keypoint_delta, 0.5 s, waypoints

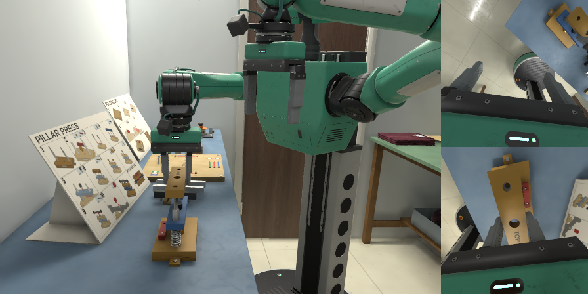R -97 265 744, 0 100 2, -100 0 -5, 40. L 92 84 605, 0 100 0, -54 0 84, 110. Base. Camera 431, 0 24 97, 100 -2 0

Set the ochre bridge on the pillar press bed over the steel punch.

R501503499489500504510500505 L501499501500501499500501499 B500500500
